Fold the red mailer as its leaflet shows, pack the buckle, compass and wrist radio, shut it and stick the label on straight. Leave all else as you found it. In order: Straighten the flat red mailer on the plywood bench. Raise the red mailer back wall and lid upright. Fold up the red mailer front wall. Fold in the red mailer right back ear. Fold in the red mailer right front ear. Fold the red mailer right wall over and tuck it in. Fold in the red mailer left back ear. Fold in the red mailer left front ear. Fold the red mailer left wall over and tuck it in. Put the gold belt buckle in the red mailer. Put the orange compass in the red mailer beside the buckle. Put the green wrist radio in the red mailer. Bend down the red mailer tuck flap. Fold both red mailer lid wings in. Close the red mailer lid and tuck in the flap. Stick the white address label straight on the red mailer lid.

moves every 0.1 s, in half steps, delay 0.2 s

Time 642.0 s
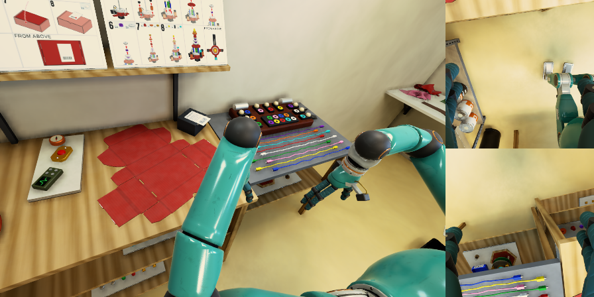C541 R608627344500600500404500473126t500425646i512574647m488574647e675581374 L524617329500600500596500527126t500575645i512426647m488426647e508594265

hold
R500496500 L500496500
R500486500e494506504 L500486500e502484498
R500472498e490504504 L500472498e504468494
R500460498e490492500 L500458498e506452492
R502452500502500500500e492482498 L502450498502500500500e509440490
R500448500e494472496 L502446500e511432487
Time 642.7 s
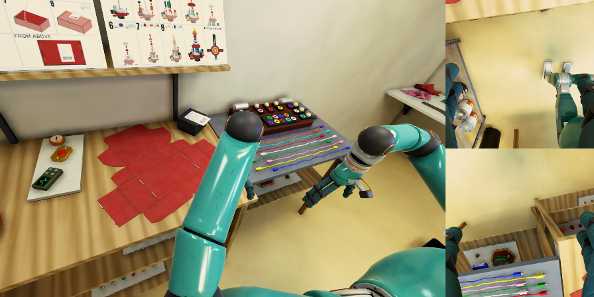C541 R608622344500600500404500473126t500425646i512574647m488574647e674582374 L524613329500600500596500528126t500575645i512426647m488426647e508590264

R500450500e496466494 L500452500e511430487
R500452500e498464494 L500450500e513428485
R500456500e500464494 L500454500e513430485
R500458498e500464492 L500458500e513430485
R500454500502500500500e502462492 L500456498e517424483
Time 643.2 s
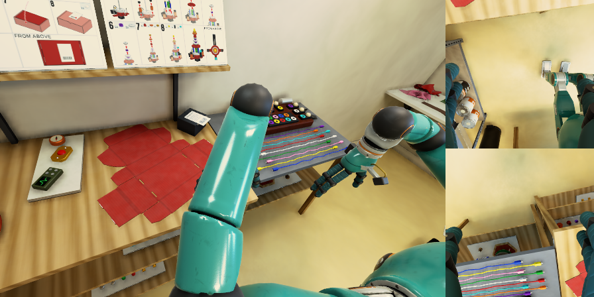C541 R608608344500600501404500473126t500425646i512574647m488574647e673574373 L525599329500600501596500528126t500575645i512426647m488426647e511572261

R500456500e502460490 L500456498e519424481
R502458498e503462490 L500456498e521424483
R500462500e503466490 L500460500e521426485
R500462500e503466488 L500462500e521424485
R500462500e505466486 L498462500e525418487
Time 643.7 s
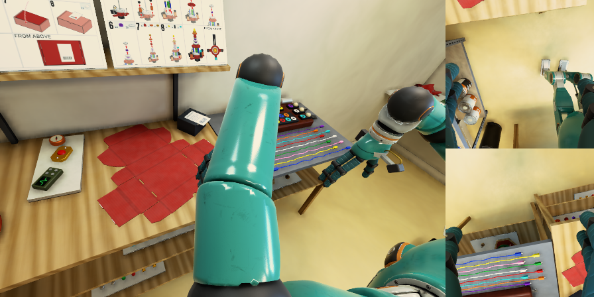C541 R608596344500600502404500473126t500425646i512574647m488574647e673563370 L525587328500600501596500528126t500575645i512426647m488426647e516552257

R500468502498500500500e507468486 L498468502e529414489
R500482502e507482488 L500482502e528426495
R500498502498500500500e502502494 L500498504498500500500e516460501
R498506504e498512500 L498506502
hold
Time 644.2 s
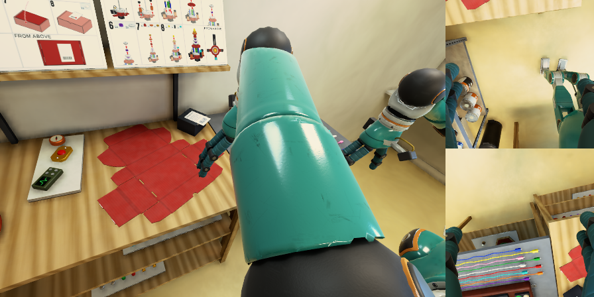C541 R608588344500600501404500473126t500425646i512574647m488574647e674555366 L525579329500600501596500528126t500575645i512426647m488426647e524530254

R500494500500500500500 L500494500
hold
hold
B503501505
B508502516
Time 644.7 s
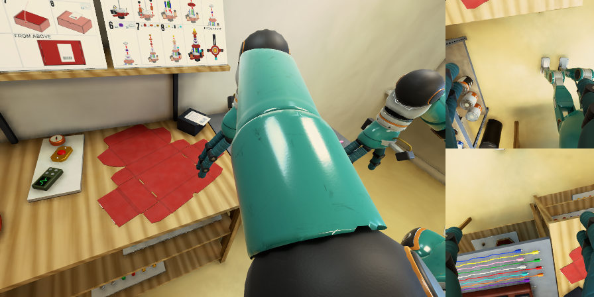C541 R608589344500600500404500473126t500425646i512574647m488574647e674557367 L524580329500600500596500528126t500575645i512426647m488426647e524529254

B514504530
B521506543
B526507554
B530509562
B533510569
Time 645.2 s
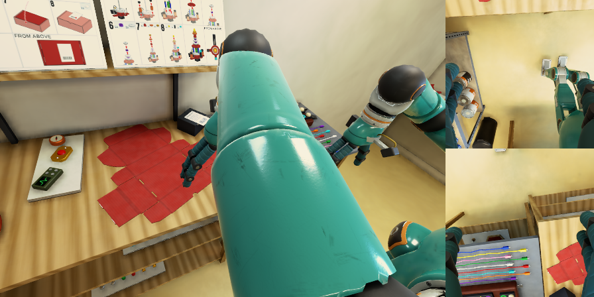C541 R596589346500600500407500463126t500425646i512574647m488574647e663557373 L515580322500600501593500537126t500575645i512426647m488426647e522529249

B536511573
R498500498 B536511575
B535511574
B534511571
B531510565
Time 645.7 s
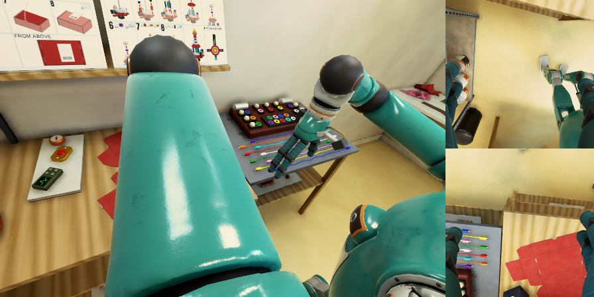C541 R563589345500600500420500440126t500425646i512574647m488574647e622557388 L491580300500600500580500561126t500575645i512426647m488426647e518529232

B527508556
B522506545
B516504534
B510503521
hold
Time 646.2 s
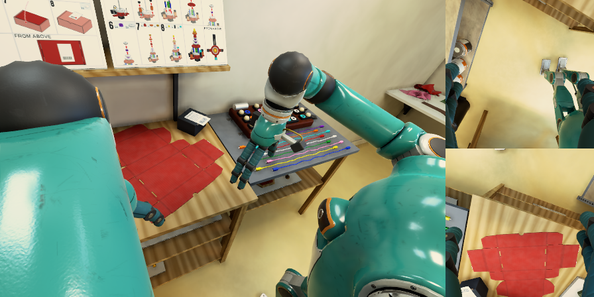C541 R539589337500600500435500424126t500425646i512574647m488574647e584557392 L478580278500600501565500576126t500575645i512426647m488426647e519529216

hold
hold
hold
hold
hold
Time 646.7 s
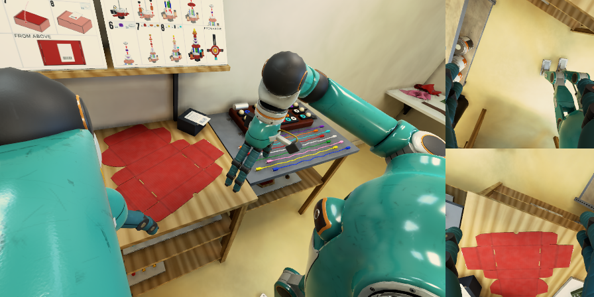C541 R537589336500600500436500423126t500425646i512574647m488574647e578557392 L477580276500600500563500578126t500575645i512426647m488426647e519529214

hold
L498500504506498500500
L495504510512496499500
L489506519520494497500e495514488
L483508525528490495500e495518484
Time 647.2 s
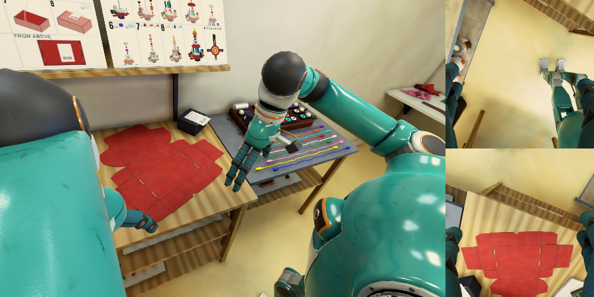C541 R536589336500600500436500423126t500425646i512574647m488574647e578557392 L477580276500600503562498578126t500575645i512426647m488426647e519529214

L480506533536486494500e493528476
L474504539544484494500e489540473
L466500548552480491500e487546471
L459496552558476489500e483554473
L453488556562474489500e481562473
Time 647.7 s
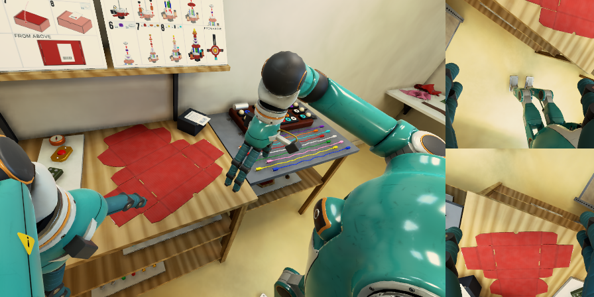C541 R536589336500600500436500423126t500425646i512574647m488574647e578557392 L471581286503594535552469580126t500575645i512426647m488426647e517536209

L445486559565470485500e475572479
L435478559567466481500e475574483
L425478556569462477500e474578491
L415476556571460472500e470584501
L406482549569456469500e468590510
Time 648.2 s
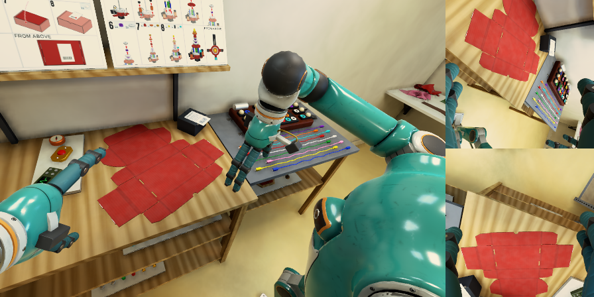C541 R536589336500600500436500423126t500425646i512574647m488574647e578557392 L456576301497558582524421557126t500575645i512426647m488426647e512552203

L402492545566456465500e471586519
L402506543562454461500e470586532
L404524545558454455500e470586542
L408546547552456449500e471582552
L418556552546458450500e473572561
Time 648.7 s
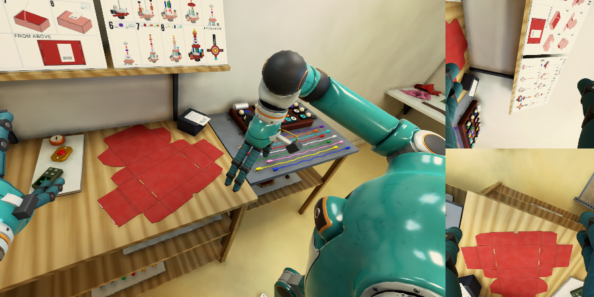C541 R536589336500600500436500423126t500425646i512574647m488574647e579556392 L429573314469506595481402500126t500575645i512426647m488426647e503575207

L433576559539458448500
L451590568531462446500
L470600576523466447500
L488602583515468447500e484542585
L508602586510472451500e488536587
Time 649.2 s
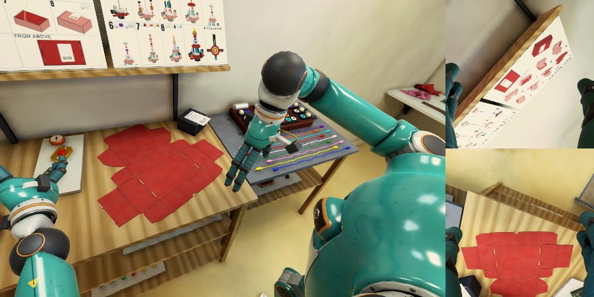C541 R536589336500600500436500423126t500425646i512574647m488574647e578557392 L410592330436497577447430453126t500575645i512426647m488426647e495595225

L524598585504476456500e494528584
L536586580500480460500
L546582576494482462500
L549574568492484466500e501508570
L551560558493488472500e501502562
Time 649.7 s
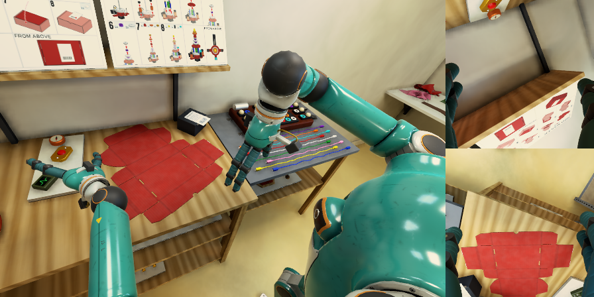C541 R536589336500600500436500423126t500425646i512574647m488574647e578557392 L414619352424522561436459435126t500575645i512426647m488426647e493604248

L548548548491490478500e505502554
L544538540491492482500e506500546
L538528530493494486500e506500536
L527520521494496490500e503500524
L517512513496498494500e501498516
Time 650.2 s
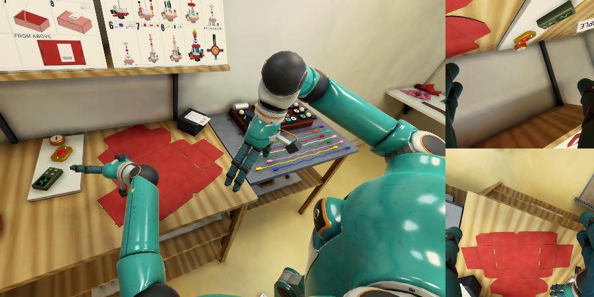C541 R536589336500600500436500423126t500425646i512574647m488574647e578557392 L427634366425543551435468431126t500575645i512426647m488426647e494606265

L508506506
hold
hold
R484520541504516510500t500501500i500499500m500499500e529476529 L496510494t500498500i500502500m500502500
R470542582511530517500t500510500i500490500m500490500e557452551 L491520488t500490500i500510500m500510500
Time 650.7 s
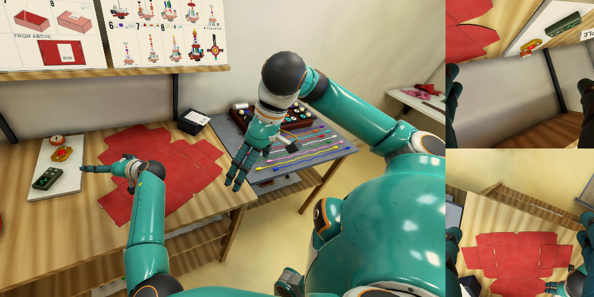C541 R536589336500600500436500423126t500425646i512574647m488574647e578557392 L430636368426547548435469431126t500575645i512426647m488426647e494606269

R465548602511536521500t500512500i500488500m500488500e559464553 L489524489t500488500i500512500m500512500
R465550602509536524500t500511499i500489499m500489499e549500550 L489526487t500489500i500511500m500511500
R465548600509536526500t500504500i500501500m500501500e540518544 L489522487t500492500i500511500m500511500
R465548598507536526500t500504502i500497501m500497501 L489522487t500494500i500511500m500511500
R465550598505536526500t500497500i500497500m500497500e534544540 L489524489t500495500i500511500m500511500
